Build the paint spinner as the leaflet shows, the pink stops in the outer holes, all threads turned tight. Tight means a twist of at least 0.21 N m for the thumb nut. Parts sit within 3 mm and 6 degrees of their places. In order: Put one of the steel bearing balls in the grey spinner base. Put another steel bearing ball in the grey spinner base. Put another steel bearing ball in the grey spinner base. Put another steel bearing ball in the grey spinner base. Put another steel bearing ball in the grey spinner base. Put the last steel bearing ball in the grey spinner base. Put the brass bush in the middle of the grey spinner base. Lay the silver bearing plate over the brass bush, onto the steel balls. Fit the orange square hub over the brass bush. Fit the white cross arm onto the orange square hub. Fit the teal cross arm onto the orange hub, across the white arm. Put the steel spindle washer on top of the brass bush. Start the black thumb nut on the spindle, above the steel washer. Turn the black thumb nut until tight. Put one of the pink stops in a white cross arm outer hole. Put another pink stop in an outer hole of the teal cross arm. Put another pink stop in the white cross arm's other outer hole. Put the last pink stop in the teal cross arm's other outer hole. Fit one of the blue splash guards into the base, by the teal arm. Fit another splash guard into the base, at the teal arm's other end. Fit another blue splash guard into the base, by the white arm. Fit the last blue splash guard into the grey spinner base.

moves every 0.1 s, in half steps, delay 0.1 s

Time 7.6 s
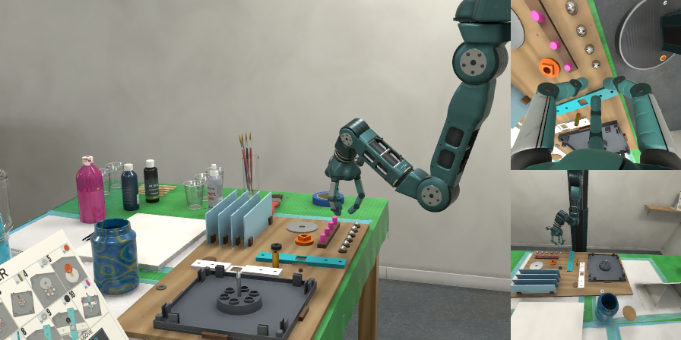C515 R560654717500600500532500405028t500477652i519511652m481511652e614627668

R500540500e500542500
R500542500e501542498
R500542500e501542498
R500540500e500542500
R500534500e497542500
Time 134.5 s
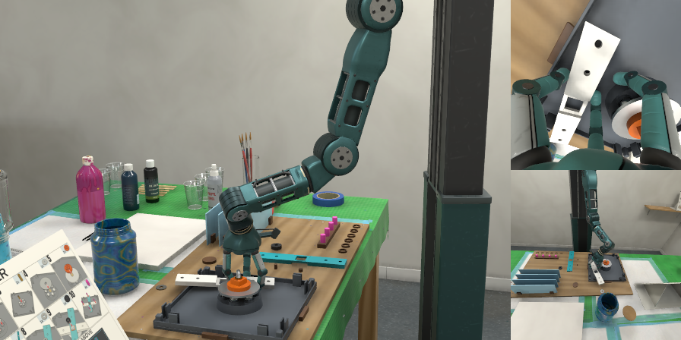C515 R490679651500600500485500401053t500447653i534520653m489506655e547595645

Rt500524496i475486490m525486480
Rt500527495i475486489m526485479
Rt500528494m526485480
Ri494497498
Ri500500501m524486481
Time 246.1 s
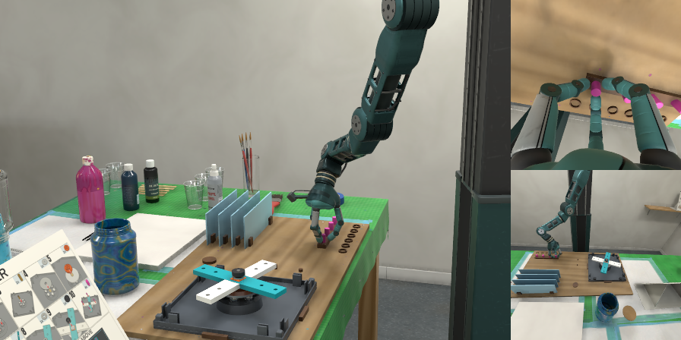C515 R547677729500600500556500583024t500480652i517510653m482510653e575587689

Rt500505500i495497500m505497500
Rt500505500i495497500m505497500
Rt500505500i495497500m505497500
R500496500t500503498i495497497m505497497
R499478498t500509495i487492492m513493492
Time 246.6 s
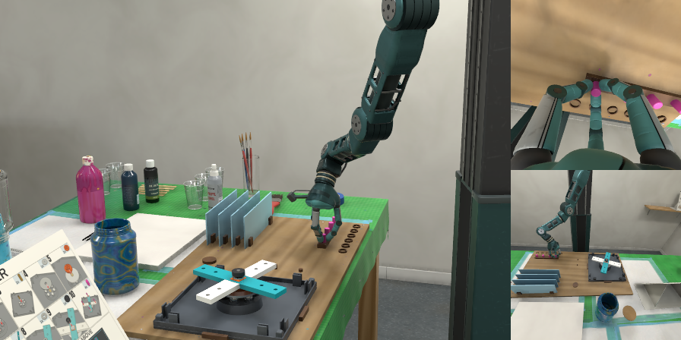C515 R547677729500600500556500583012t500486653i512507654m487507654e575587689

R494458492t500515491i480488486m520489486
R484440472500502500500t500516491i480488486m520488486
R472428451500504500500
R461434432500506500500m519489487
R453444423500508500500
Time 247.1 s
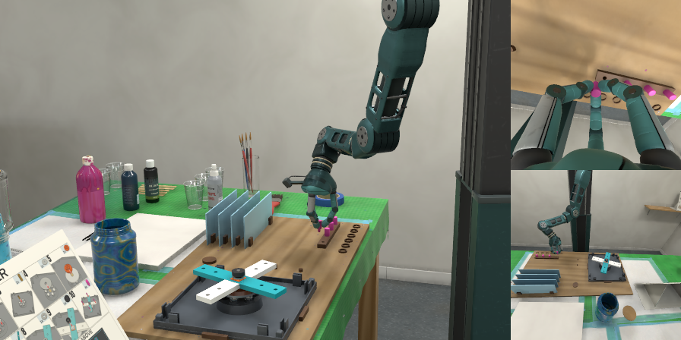C515 R543663722500600501557499582010t500487652i511506652m489507652e577592678

R448456417497508499500
R446464413497508499500
R445470412498508501500
R443472413500508500500
R444476410500508500500
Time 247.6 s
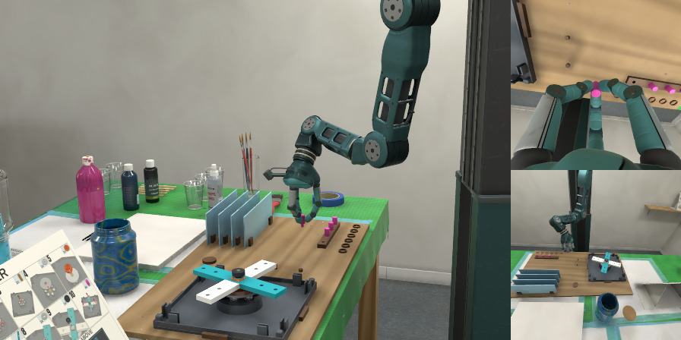C515 R529653700501600500563500578010t500487652i511506652m489507652e579597662

R444480410498508501500
R445482412499508503500
R442484411499508503500
R442486411498508501500
R444490410498510501500
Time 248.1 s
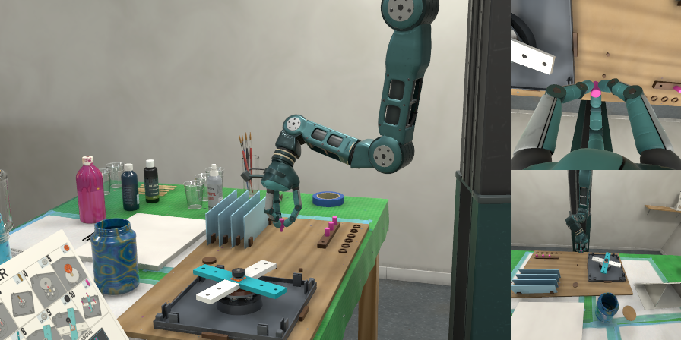C515 R515648678500600501568499573010t500487652i511506652m489507652e581598654

R442490411498510501500
R442492411498508501500
R441494410498508501500
R443498408498508501500
R443500408499508503500
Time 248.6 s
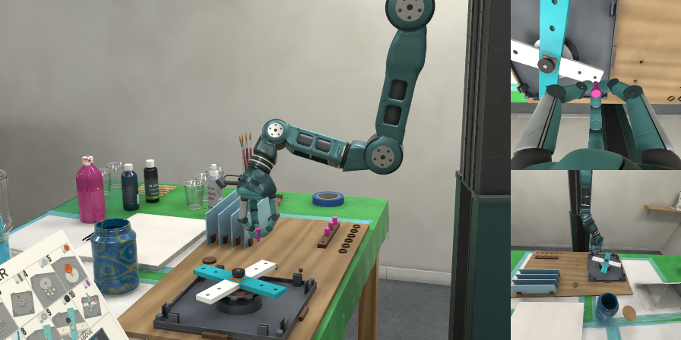C515 R498645651501600500574499567010t500487652i511506652m489507652e576597651

R444502410499508503500
R442504411498510501500
R442508411500510500500
R442514411500508500500
R445520412498508501500
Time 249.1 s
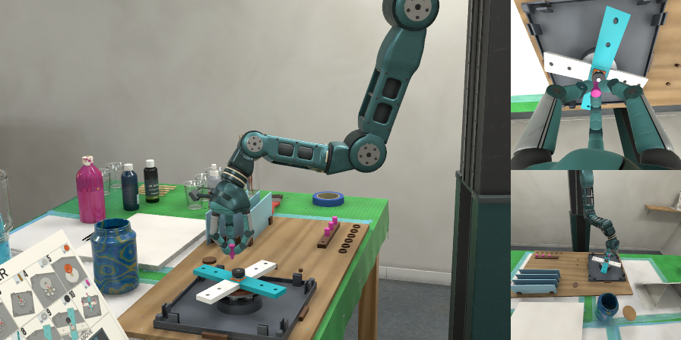C515 R483647627501600501580499561010t500487652i511506652m489507652e563594646

R447528415498508501500
R454536425499506503500
R468540449499504503500
R483538475
R494524492
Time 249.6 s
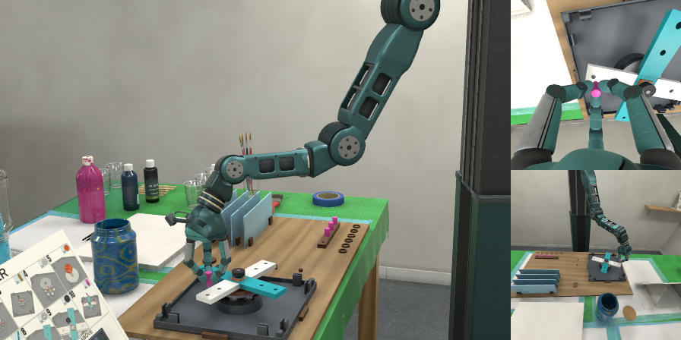C515 R471656609500600500583499556010t500487652i511506652m489507652e549588637

hold
hold
hold
hold
hold
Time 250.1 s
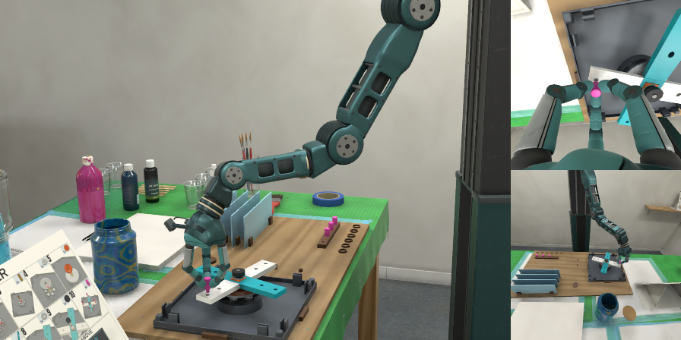C515 R471658608500600500583500556010t500487652i511506652m489507652e548587636

R498502501
hold
R498500501
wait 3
R500502500
R500506500
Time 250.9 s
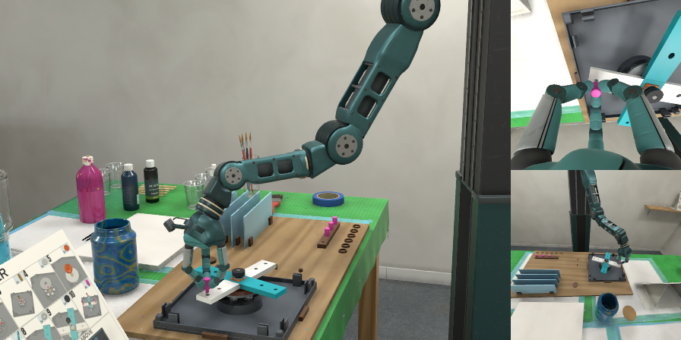C515 R471658608500600500583500556010t500487652i511506652m489507652e547587636

R500508500
R500508500
R500508500
R500510500
R500510500
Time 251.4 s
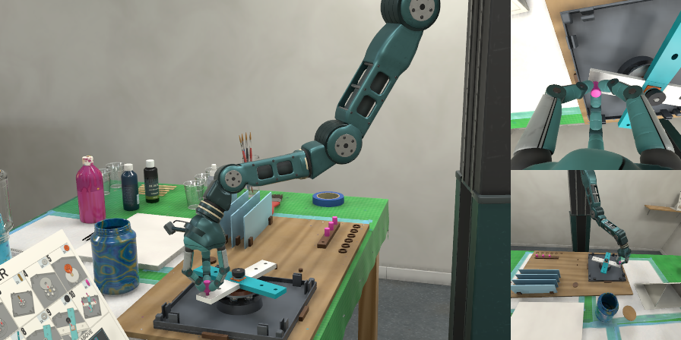C515 R471660608500600500583500556010t500487652i511506652m489507652e547586636

R500510500
R500506500
hold
hold
hold
hold
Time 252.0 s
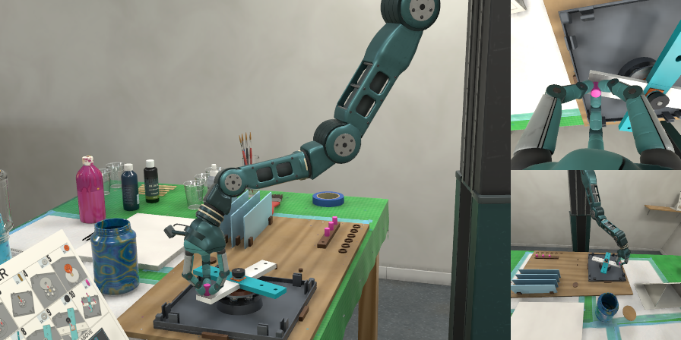C515 R471662608500600500583500556010t500487652i511506652m489507652e546586636

R507500496
R515500490
R518500488
R519500489
R520500491
R520500491
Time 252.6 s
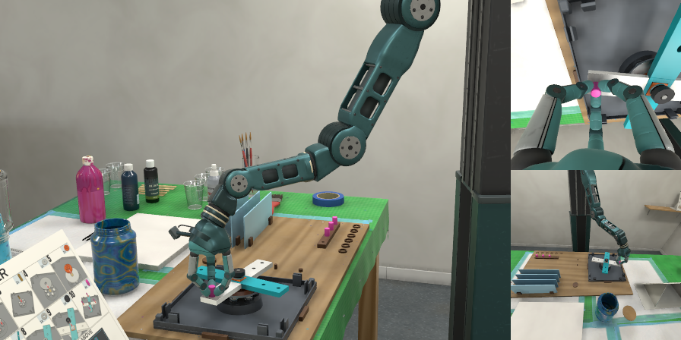C515 R474662606500600500583500556010t500487652i511506652m489507652e550588636

R519500492
R518502495
R511500495
hold
hold
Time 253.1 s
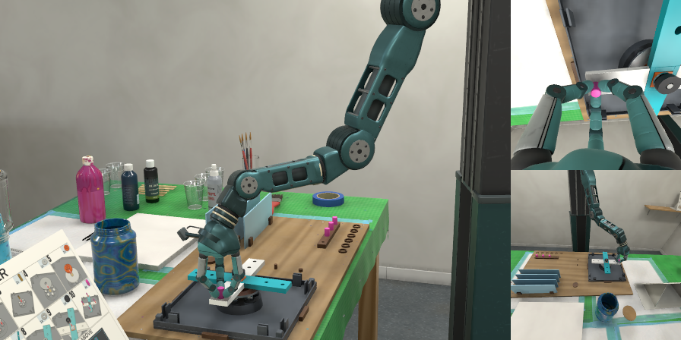C515 R479662604500600500583500556010t500487652i511506652m489507652e554590636

hold
Rt500507496i490493494m510494494
R500502500t500499500i499500500m501500500
Ri501500500m499500500
Rt500499500i501501500m499501500
Rt500499500i502501500m499501500
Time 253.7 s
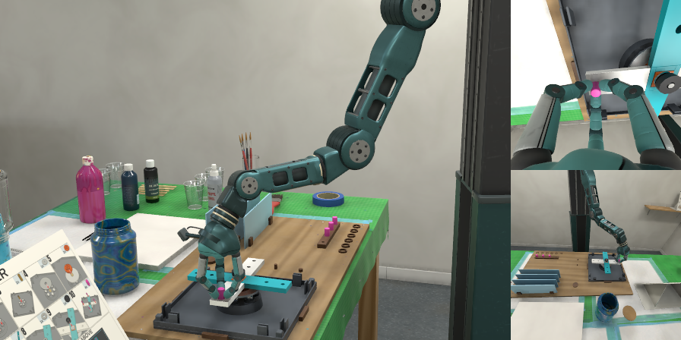C515 R479662604500600500583500556013t500485652i513507653m487507653e554590636

R500496500t500498500m498501500
R501476502t500493500i507504500m494504500
R503454505i506503500
R510434522500502500500
R522426543500504500500m498501500
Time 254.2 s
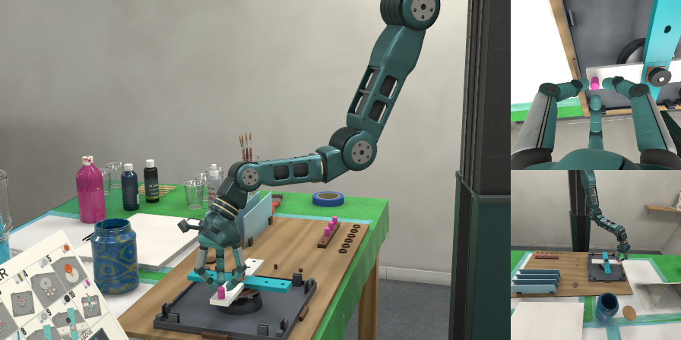C515 R479655605500600500583500556026t500478652i518511653m482511653e555591637

R536438567500504500500
R547454587502504499500
R551468596501504497500
R550478599501506497500
R551488601502506499500
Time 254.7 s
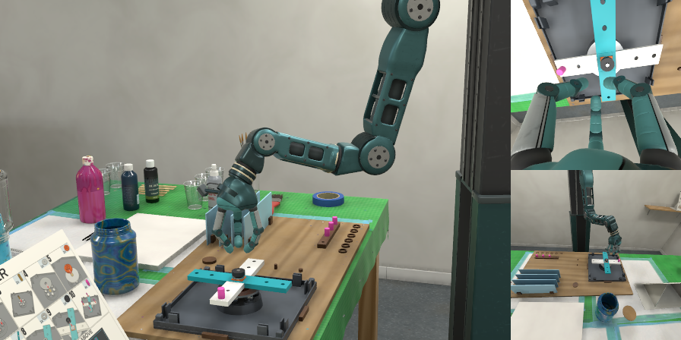C515 R490642625500600500585501553028t500478652i520511653m481511653e568595644

R553492599502506499500
R552496598
R553498599500504500500
R553502599500506500500
R551504601502506499500
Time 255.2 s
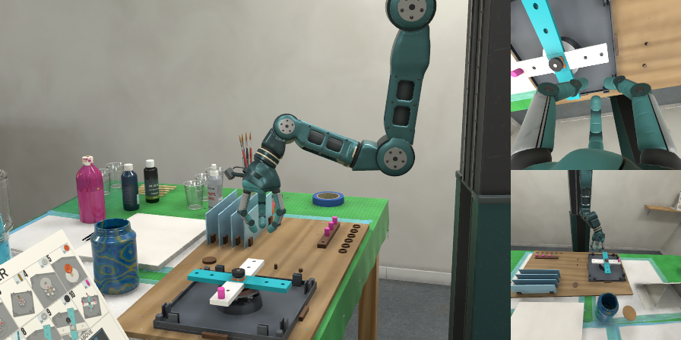C515 R503640649499600499587501549029t500478652i520511653m481511653e582598649

R550508599502506499500
R552510598502506499500
R553512599502506499500
R553512599502506499500
R552516598501506497500
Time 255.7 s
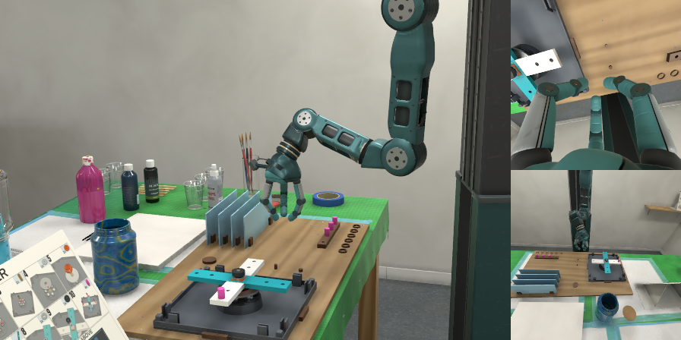C515 R518642678499600499590501544029t500478652i520511653m481511653e587598649

R550518599
R550520599502504499500
R552522598502506499500
R552524598502506499500
R551528596502506499500
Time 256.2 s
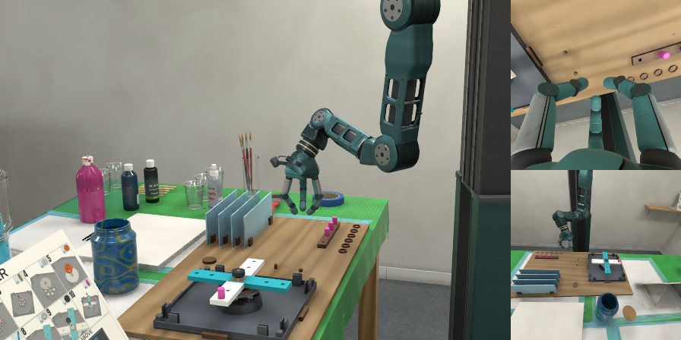C515 R532648704499600499592501539029t500478652i520511653m481511653e584598655

R550532594502506499500
R549536593502506499500
R549542593
R546548589502504499500
R542560580502506499500
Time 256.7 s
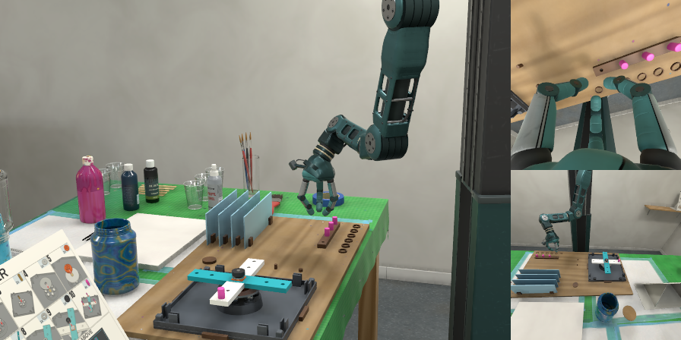C515 R545658730499600499594501535029t500478652i520511653m481511653e581595671

R536570567
R523568540
R510560518
R502546503
R501530497
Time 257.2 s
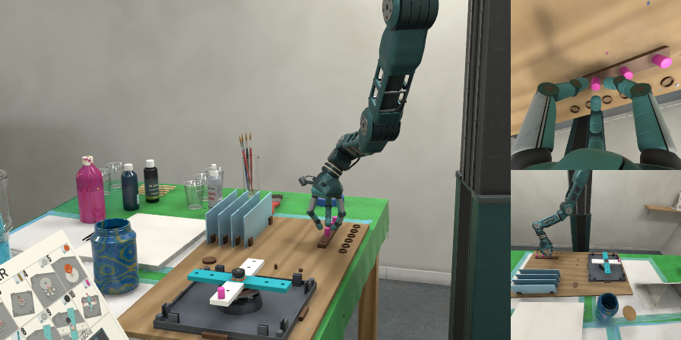C515 R552674742500600500594500533029t500478652i520511653m481511653e580587689

R501516497
hold
R500500500500502500500
hold
hold
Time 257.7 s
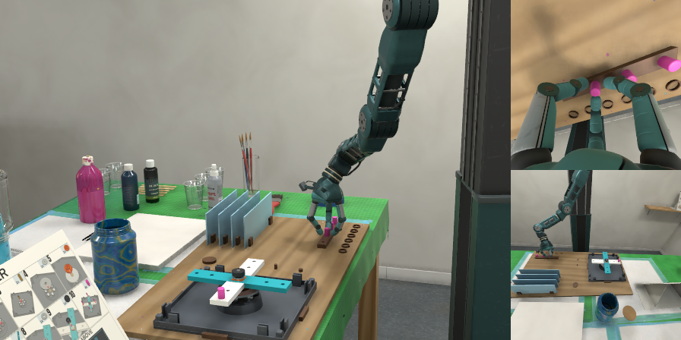C515 R552677742500600500595500532029t500478652i520511653m481511653e580586692

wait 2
Rt500504500i495497500m505497500
R500502500
Rt500504501i495497500
Rt500504500i494497499m505497499
Rt500505500i495497500m505497500
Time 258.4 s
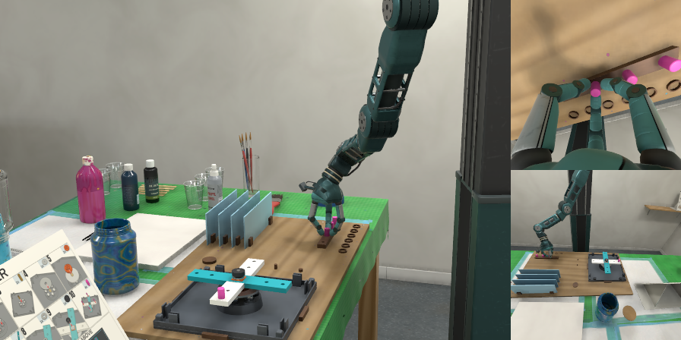C515 R552678742500600500595500532019t500482653i515509653m485509653e580586692

Rt500506500i495497500
Rt500501499i499499499m501500499
R499496498t500506497i491495495m508495495
R498478497t500512493i484491489m516491490
R496456491t500516491i480488486m520489487
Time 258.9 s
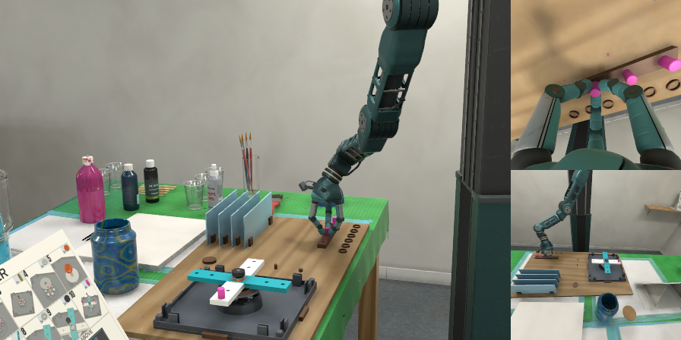C515 R552677742500600500595500532012t500485652i512507653m488507652e580586692

R490442468500498500500
R484436441500496500500
R477440419500494500500i481489488
R470450407499494498500
R469460400499494498500
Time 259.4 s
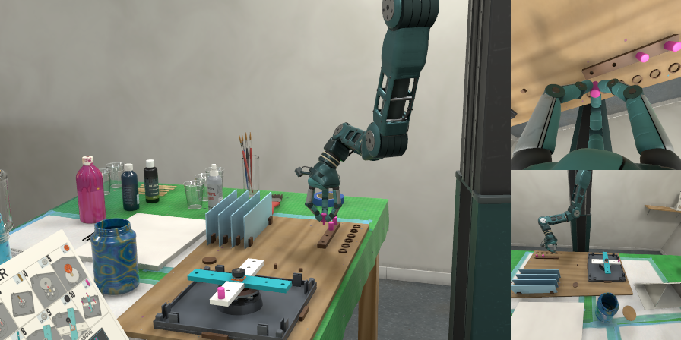C515 R548661728500600501594500535010t500486652i511506652m489506652e582594674

R467466399500494500500
R466470397498494501500
R467472394498494501500
R467476394498492501500
R467478394498492501500
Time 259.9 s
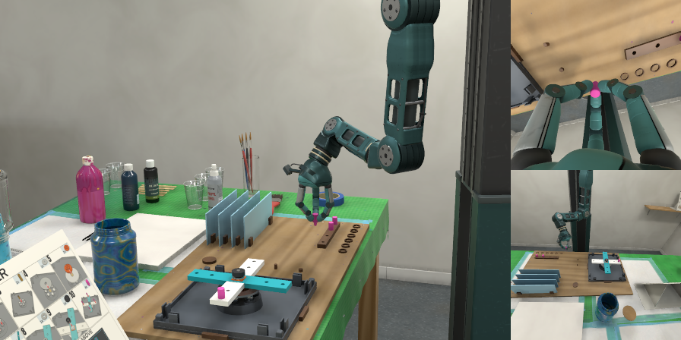C515 R540653704500600501592500540010t500486652i511506652m489506652e586598652

R465482395498494501500
R467484394498494501500
R467486394498494501500
R467490394498494501500
R467492394498494501500
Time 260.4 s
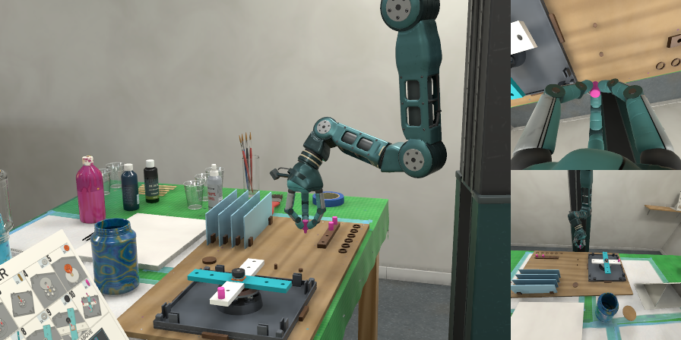C515 R531648676500600500589500545010t500486652i511506652m489506652e597597641

R465494395498494501500
R464498394498492501500
R464502394498492501500
R464506394498494501500
R464512394498494501500
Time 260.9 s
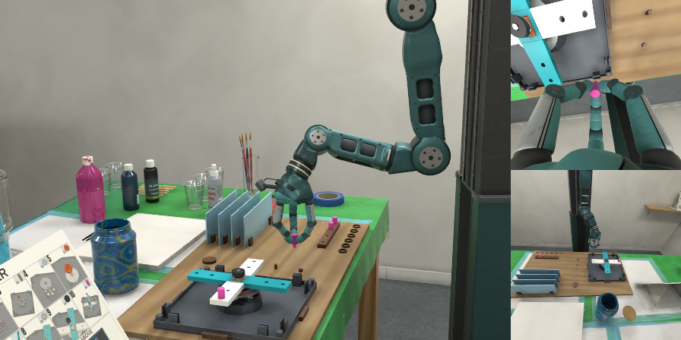C515 R521647645500600500586500552010t500486652i511506652m489506652e602597646

R466524397500494500500
R466534404500494500500
R474540430498496501500
R486542461
R495530486
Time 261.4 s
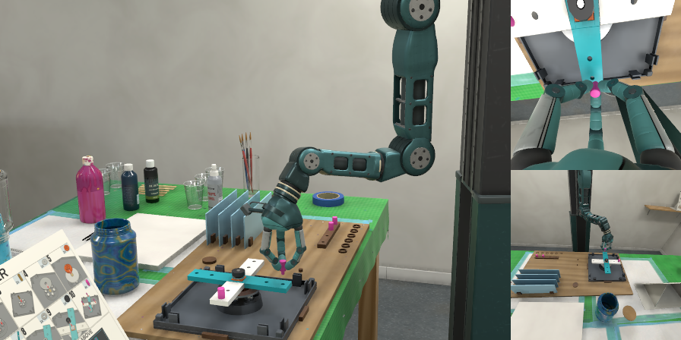C515 R514655621500600501583499555010t500486652i511506652m489506652e592598649

hold
R500500500
hold
hold
R500502500
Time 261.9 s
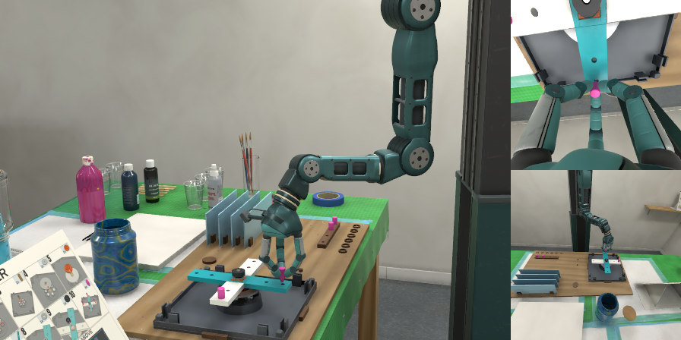C515 R513658620500600500583500555010t500486652i511506652m489506652e591598649

R501502502
R502504503
R501508502
R500510500
R499508498
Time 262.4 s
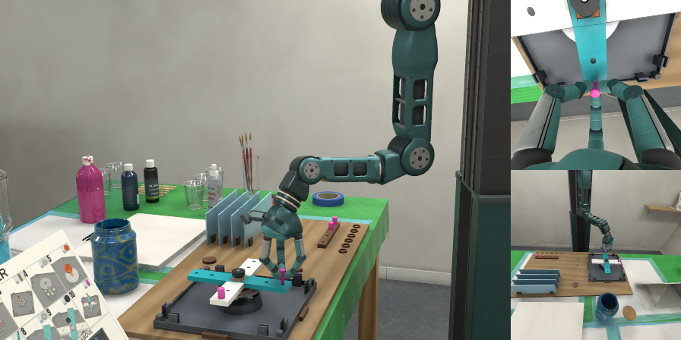C515 R514659621500600500583500555010t500486652i511506652m489506652e591598649

R500508500
R500508500
R500508500
R500508500
R501506504
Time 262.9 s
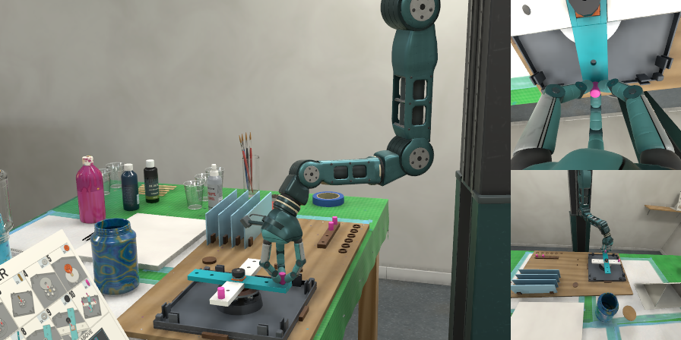C515 R513661620500600500583500555010t500486652i511506652m489506652e591598649

R502502506
R501500504
hold
hold
R500502500t500509496i488494493m512493493
Rt500501499i498499499m502499499
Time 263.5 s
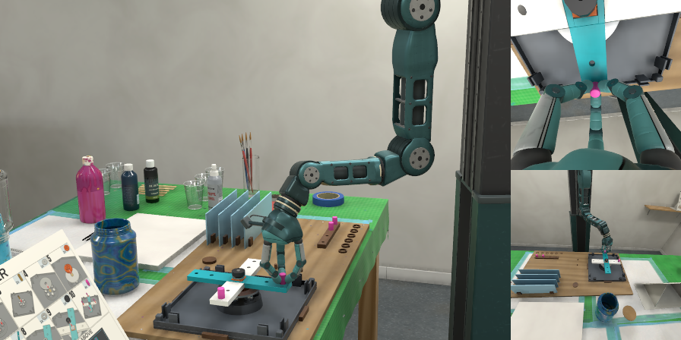C515 R514662621500600500583500555010t500486652i511506652m489506652e591598649

Rt500499500i501500500m499500500
Rt500499500i501501500m499501500
Rt500498500i501501500m499501500
R500496500t500498500i502501500m498501500
R500478500t500494500i506504500m494503500
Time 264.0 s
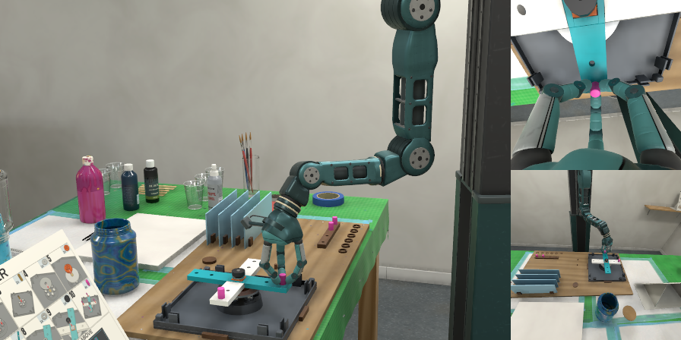C515 R514662621500600500583500555015t500483652i513507652m487508652e592598649

R501456504
R505432518500502500500
R512420535500504500500
R519422557500508500500
R525434575502512499500
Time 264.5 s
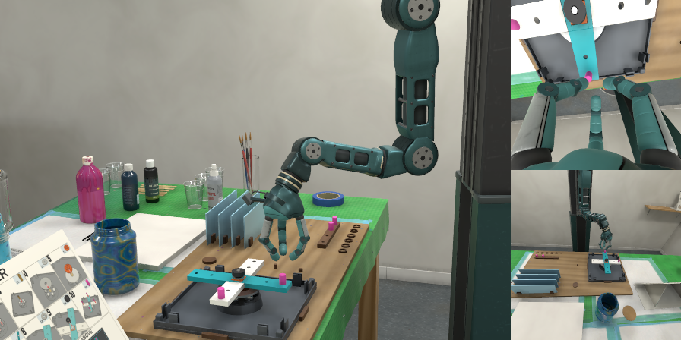C515 R515649625499600500584501554027t500478652i519511652m481511652e594598650

R527444586501514497500
R527452590501514497500
R528458595502514499500
R529462596502514499500
R530466598502514499500
